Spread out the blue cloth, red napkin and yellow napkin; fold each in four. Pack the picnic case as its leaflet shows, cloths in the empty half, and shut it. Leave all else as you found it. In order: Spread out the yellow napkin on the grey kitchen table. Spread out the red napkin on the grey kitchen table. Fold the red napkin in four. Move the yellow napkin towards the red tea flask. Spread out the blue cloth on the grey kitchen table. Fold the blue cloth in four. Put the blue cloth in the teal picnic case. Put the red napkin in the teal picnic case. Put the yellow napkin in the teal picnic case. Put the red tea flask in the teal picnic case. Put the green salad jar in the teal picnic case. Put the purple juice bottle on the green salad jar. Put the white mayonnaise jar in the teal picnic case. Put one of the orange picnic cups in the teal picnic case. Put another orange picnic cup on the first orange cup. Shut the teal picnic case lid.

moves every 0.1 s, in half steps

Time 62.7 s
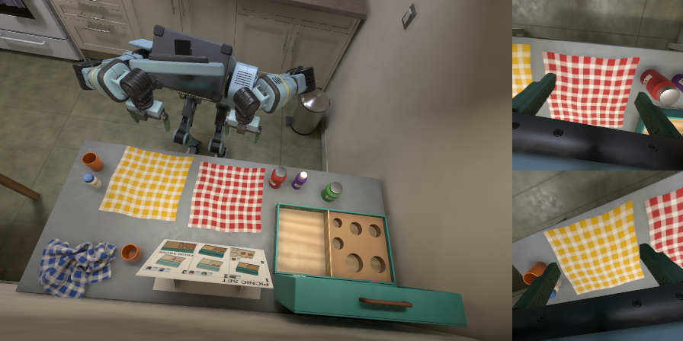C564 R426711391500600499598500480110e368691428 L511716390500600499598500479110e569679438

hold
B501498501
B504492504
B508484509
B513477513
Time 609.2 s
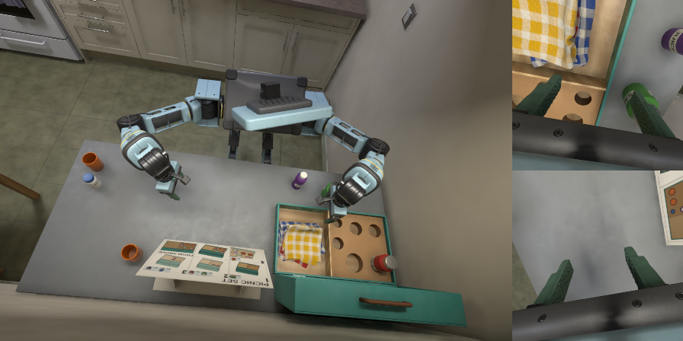C564 R456735336524597497487500401072e404721391 L604738324500600500508500600095e651710379

L502502498
hold
hold
hold
hold
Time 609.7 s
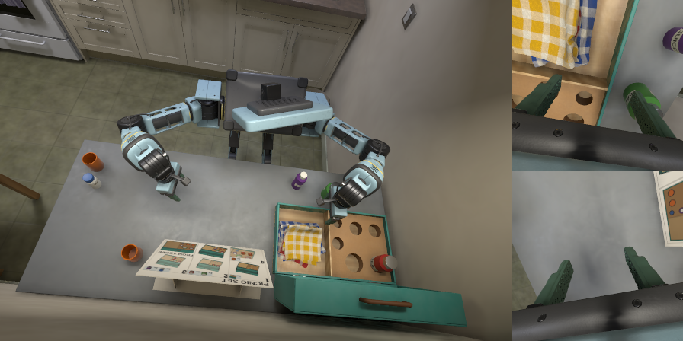C564 R457735335524597497487500401072e404721391 L604738323500600500508500600095e651710379

hold
L506502509
L514504520
L525506534
L531508545
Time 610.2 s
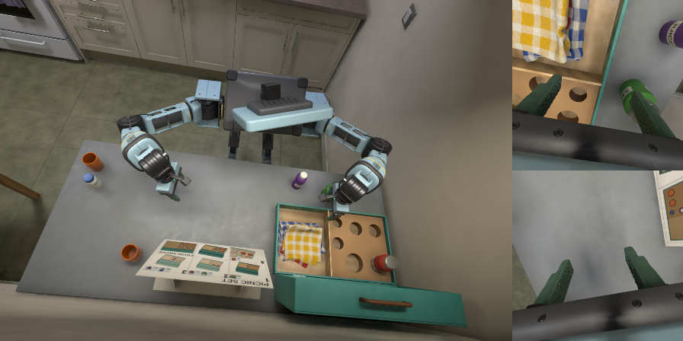C564 R457735336524597497487500401072e404721391 L608739329500600500508500600095e655711382

L534508553
L537510554500498500503
L536510552
L534510553
L534508553
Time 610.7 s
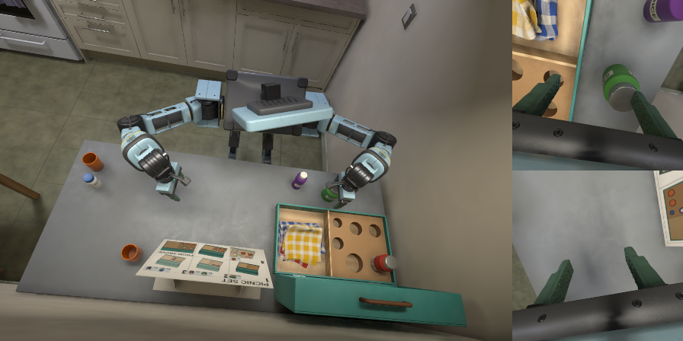C564 R457735336524597497487500401072e404721391 L618742343500600499507500600098e666715394

L537508554
L536510552
L534510549
L526508538
L517504527
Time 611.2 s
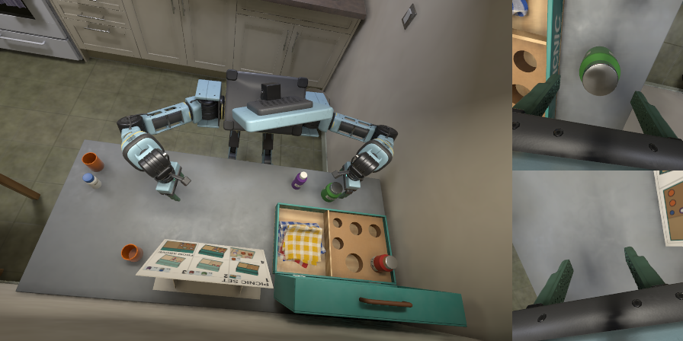C564 R457735336524597497487500401072e404721391 L626744355500600500507500600098e674720406

L509502513
L503500504
hold
hold
L500510500e501498504
L500522500e503502507
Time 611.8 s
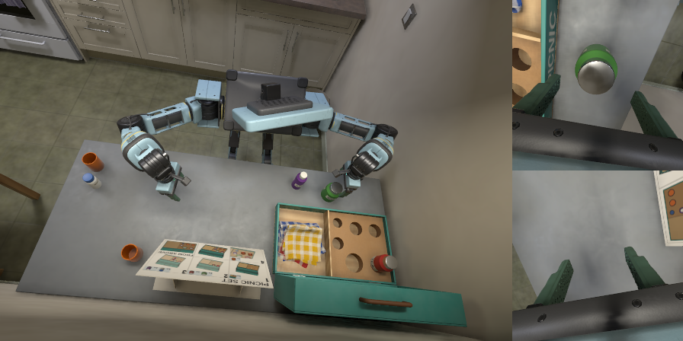C564 R457735336524597497487500401072e404721391 L627746356501600500507500600098e675720408

L500534498e506510509
L500542498e506512509
L500546500
L500546500
L500546500
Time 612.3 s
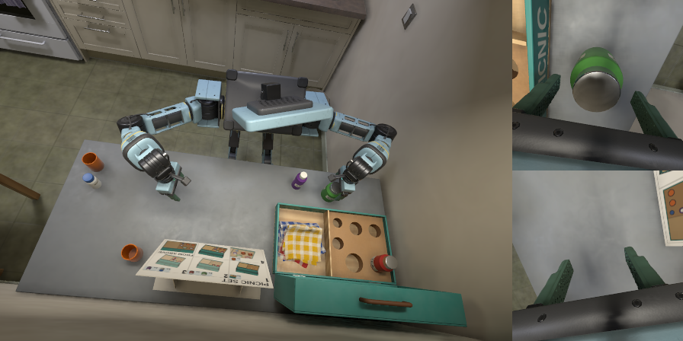C564 R457735336524597497487500401072e404721391 L627757356501600500507500600098e676724411

L500544500500500502497
L500538500
L500528500
L500514502
L500504500
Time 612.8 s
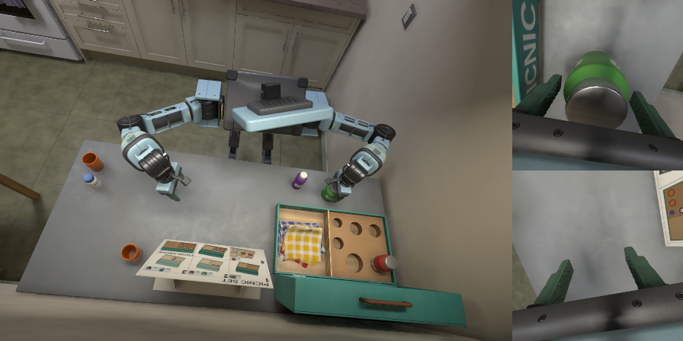C564 R457735336524597497487500401072e404721391 L627765356500600500507500600095e677726412

L500500500
hold
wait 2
L500500500500500500493
hold
L500500500500500500493
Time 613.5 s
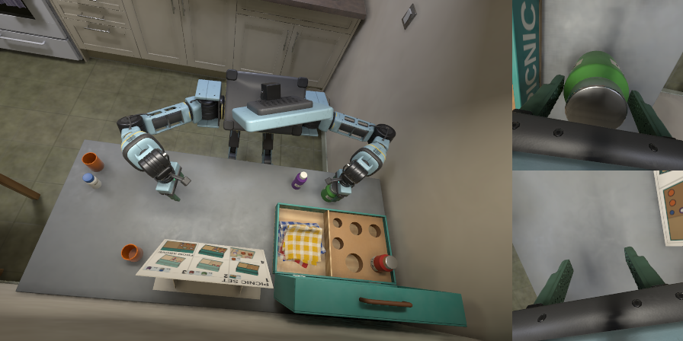C564 R457735336524597497487500401072e404721391 L627765356500600500507500600082e677726412

hold
L500500500500500500493
hold
L500500500500500500493
hold
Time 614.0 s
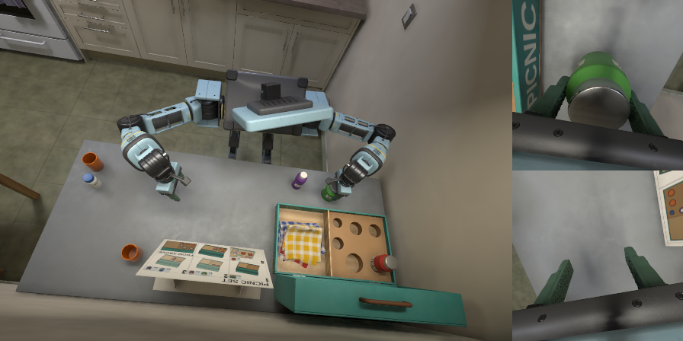C564 R457735336524597497487500401072e404721391 L627765355500600500507500600074e677726412

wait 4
L500494500
L500486500
L500472498
L500460498
L501446494
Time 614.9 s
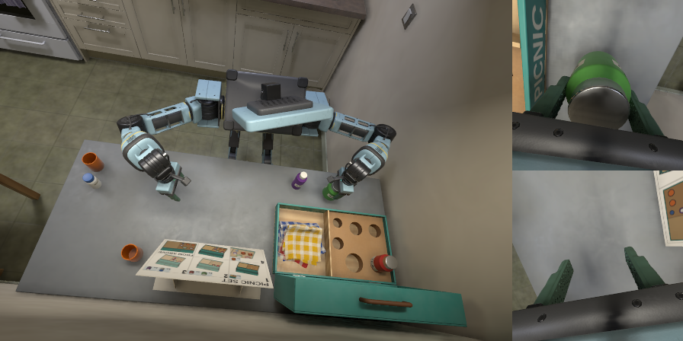C564 R457735336524597497487500401072e404721391 L627758355500600500507500600074e676725411

L501440486
L501440473
L502448465e482470469
L504458457
L509468449
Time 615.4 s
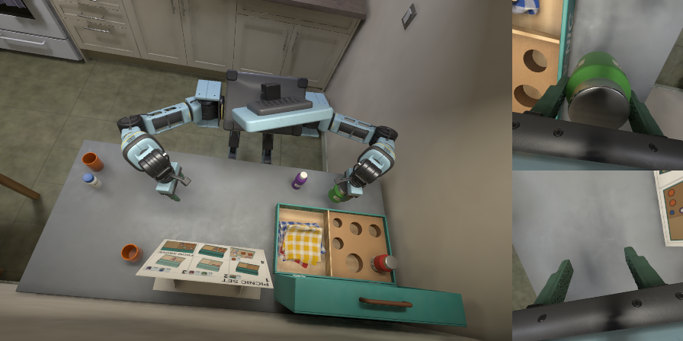C564 R457735336524597497487500401072e404721391 L628745347499600500507500600074e672719404

L514482444500504498500
L515492440
L517496438500504500500
L516498436498506500500
L518500435498506500500
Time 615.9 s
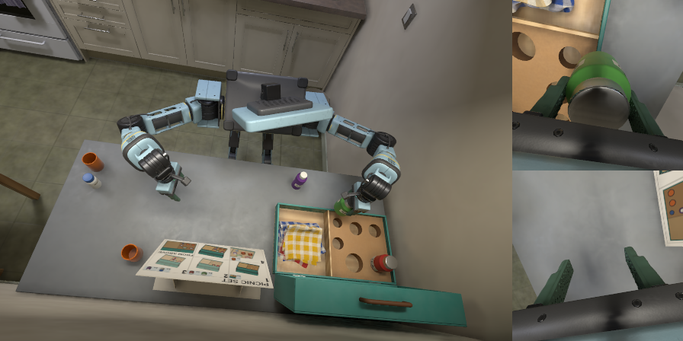C564 R457735336524597497487500401072e404721391 L632743330500600500511500599074e667717394

L518500435498506498500
L517500438500504498500
L517502438500504500500e466486462
L518504435500504500500
L518502435498504498500
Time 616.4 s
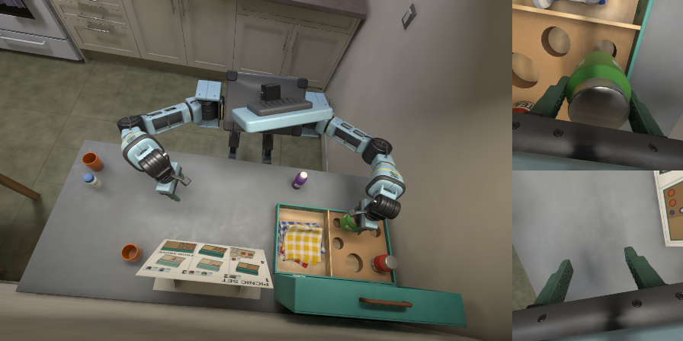C564 R457735336524597497487500401072e404722391 L637744313500600501515499599074e658715384

L517504438498504498500
L517504440
L514504446500504500500
L512502457
L509502472
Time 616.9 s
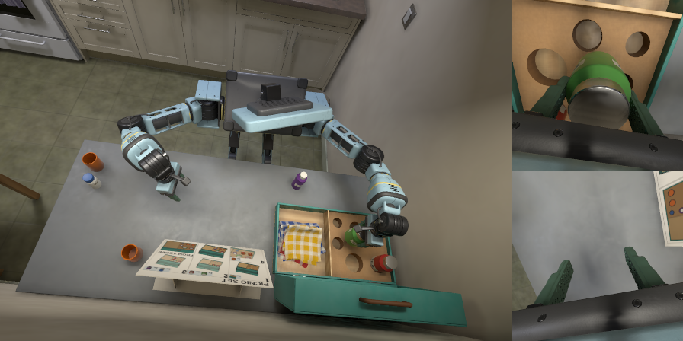C564 R457735335524597497487500401072e404721391 L640745299500600501518499598074e646714373

L505500483
L502498491
hold
hold
hold
B505501499
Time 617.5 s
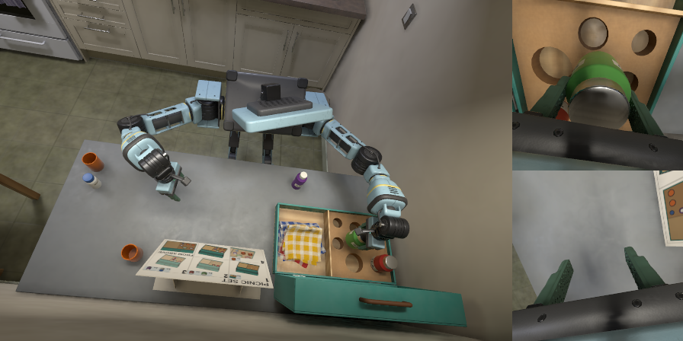C564 R457735336524597497487500401072e404721391 L641745298500600500518500598074e643714371

B517503498
B532506496
B542509495
B544509494
B535507495
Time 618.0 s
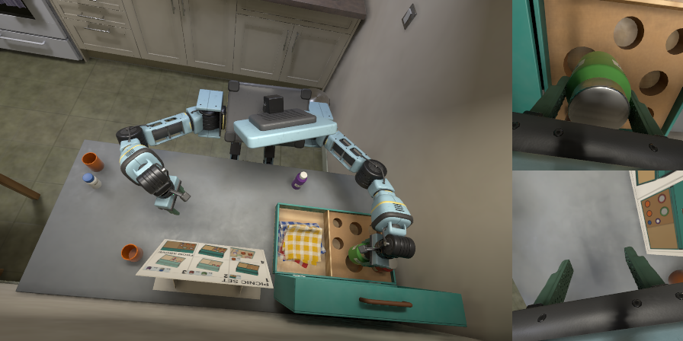C564 R458735320524597497486501401072e407722376 L642746279500600500520500598074e645714353

B518503498
hold
hold
hold
hold
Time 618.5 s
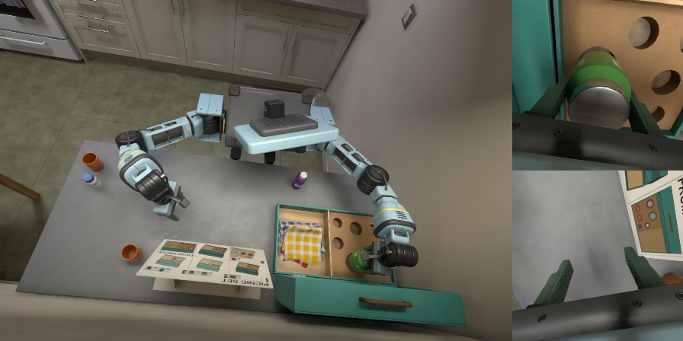C564 R458735317524597497485500401072e407721372 L642745275500600500520500598074e645714349

hold
hold
L500502502
L500508500
L500512500
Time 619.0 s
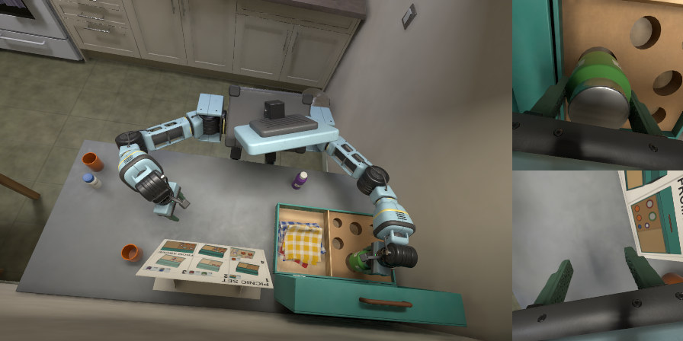C564 R458735316524597497485500401072e407722372 L642746275500600500520500598074e645714349

L498514502
L498514502
L498514500
L498512500
L500510502
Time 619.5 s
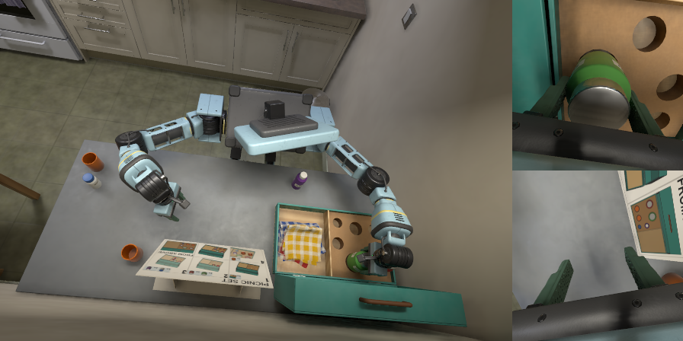C564 R458735316524597497485500401072e407722372 L641751275500600500520500598074e647716349

hold
hold
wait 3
L498498500
hold
hold
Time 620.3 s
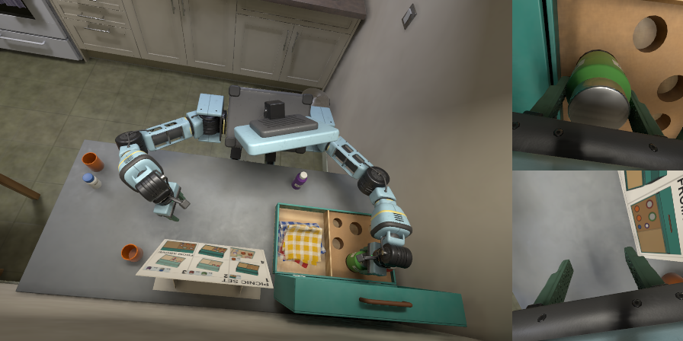C564 R458735316524597497485500401072e407721372 L641752275500600500520500598074e648717349

hold
L500500500
L500504500
L500508500
L500508500
L500506500
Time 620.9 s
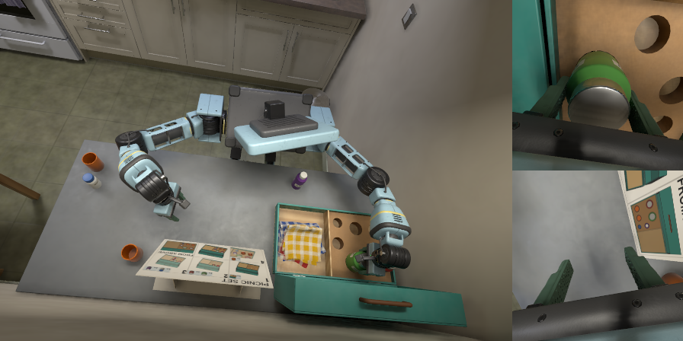C564 R458735316524597497485500401072e407722372 L641754275500600500520500598074e648718349

L500506502
hold
hold
hold
L500504500
L500508500
